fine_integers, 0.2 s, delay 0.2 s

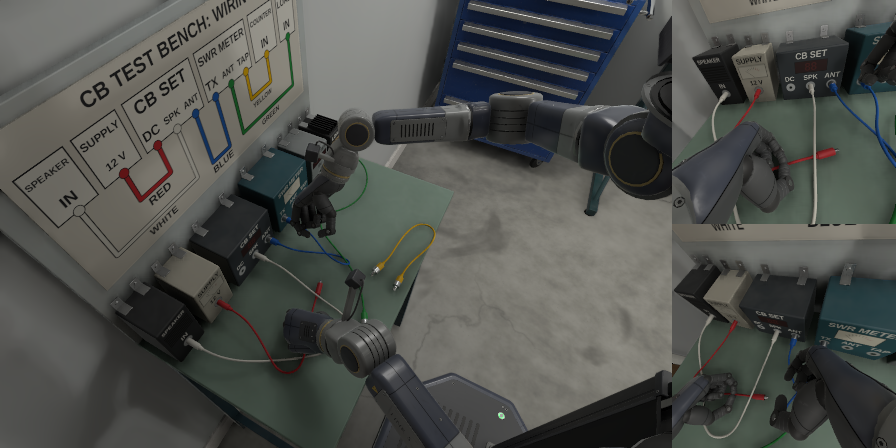R 522 -98 950, -42 58 -70, 88 7 -47, 12, tips 18 28 106, 17 66 108, 7 44 74, -10 40 66, -21 39 60. L 469 24 856, 17 -43 -89, -94 -35 -1, 0, tips 18 -39 106, 19 -51 108, 6 -44 65, -9 -41 57, -21 -40 52. Base. Camera 270 278 1602, 29 -53 -80, -88 -47 -1
52151,-9769,95000,-17281,-15816,-1126,1192,1769,2803,10617,1745,6618,10768,669,4372,7374,-978,4016,6633,-2148,3936,5958,46940,2391,85610,23159,-16063,5687,0,1808,-3936,10597,1915,-5124,10791,642,-4384,6506,-947,-4121,5742,-2130,-4034,5236,0,0,0

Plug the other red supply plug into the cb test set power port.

52157,-9771,94998,-17276,-15811,-1128,1208,1770,2785,10618,1745,6623,10764,668,4312,7326,-979,4020,6614,-2135,3934,5962,46720,2856,85400,23240,-15938,5602,0,2189,-6260,8924,2508,-2958,8912,645,-4506,6235,-1033,-4269,5577,-2140,-4162,5085,5,6,1
